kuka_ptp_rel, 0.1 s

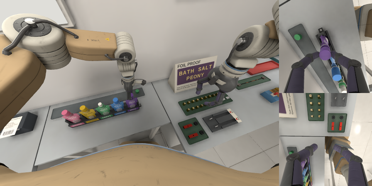R joints 122 44 -103 129 -83 23 -22, 308 -279 300, 0 0 -100, -96 -26 0, 41, tips 0 -29 146, 0 28 147. L joints 98 -5 -110 74 -72 13 165, 403 53 170, 0 0 -100, -100 7 0, 25, tips 0 20 146, 0 -21 146. Torso joints 587. Base. Head 0 55. Camera 90 -2 645, 57 0 -82, 0 -100 0

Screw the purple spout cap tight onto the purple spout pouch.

R: GRIP(40.8)
L: PTP_REL {A1 0.56, A2 -0.41, A3 -1.15, A4 -0.12, A5 0.94, A6 0.95, A7 -6.15}
L: GRIP(10.0)
L: SET_thumb({thumb_x 0.0, thumb_y -1.9, thumb_z -0.2})
L: SET_index({index_x 0.0, index_y 2.5, index_z 0.0})
